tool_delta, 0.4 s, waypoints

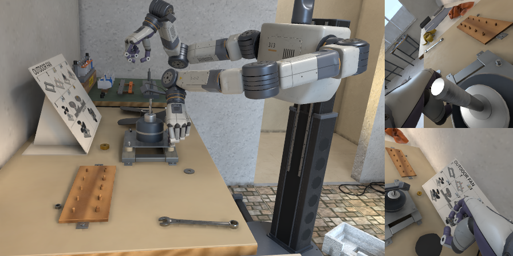R -194 156 1229, 0 100 0, -80 0 -59, 10, tips 17 29 107, 17 65 108, 6 44 74, -10 40 66, -21 39 60. L -44 383 994, 0 100 -2, -17 3 99, 0, tips 19 -36 106, 18 -60 108, 7 -44 67, -10 -40 59, -21 -40 54. Base. Camera 414, 2 31 95, 100 -6 0

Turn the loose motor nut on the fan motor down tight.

R500500500500500500501t500500500i500500500m500500499r500500500l500500500 L501500501500501527499t503470474i508531472m500499496r500499498l500499498 B500500500
